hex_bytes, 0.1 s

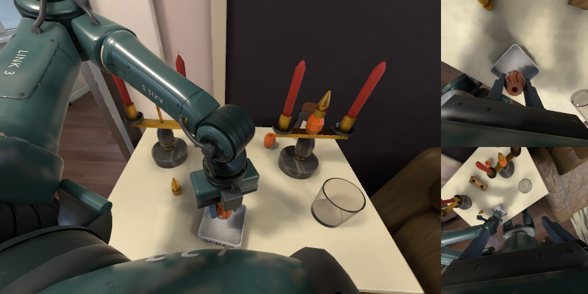R 170 -36 193, 0 100 0, 90 0 -43, 110. L 6 365 183, 0 100 0, 95 1 32, 37. Base. Head 26 45. Camera 456, 0 70 71, 100 0 0

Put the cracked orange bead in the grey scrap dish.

8008008008008008000008037FF8087FB7FE7F1B5E800800800800800
